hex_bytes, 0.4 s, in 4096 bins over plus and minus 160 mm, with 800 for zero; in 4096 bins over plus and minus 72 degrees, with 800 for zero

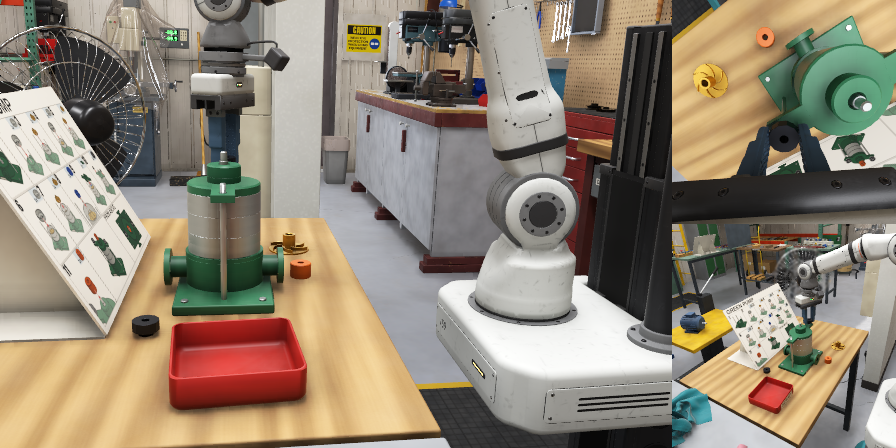R -160 141 928, 0 100 0, -30 0 -95, 30. Camera 319, 1 25 97, 100 -3 0

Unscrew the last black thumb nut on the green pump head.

80280B7FF8008017D8971
